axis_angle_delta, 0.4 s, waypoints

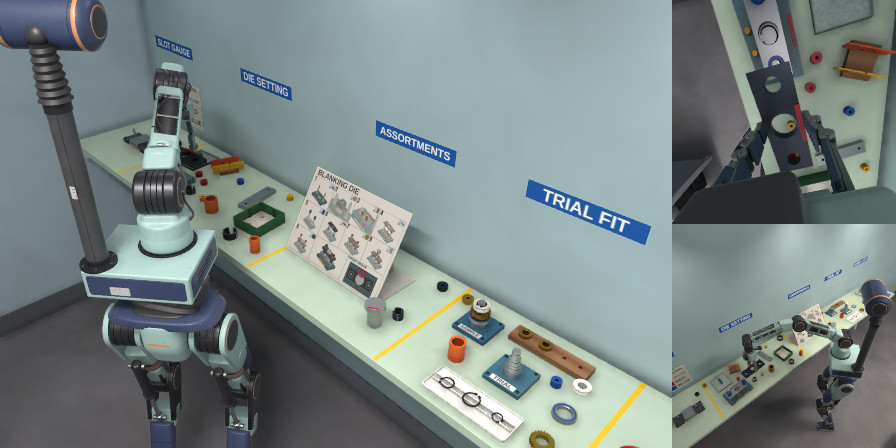R 672 187 171, 0 0 -100, 82 -58 0, 61. Base. Camera -1184 -583 1089, 84 10 -53, 12 -99 0

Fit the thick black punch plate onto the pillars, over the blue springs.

position: 0.0 0.0 0.5; rotation: 0.17 -0.90 -0.41 0.1; gripper: 5.1
base: 0.9 1.1 0.0
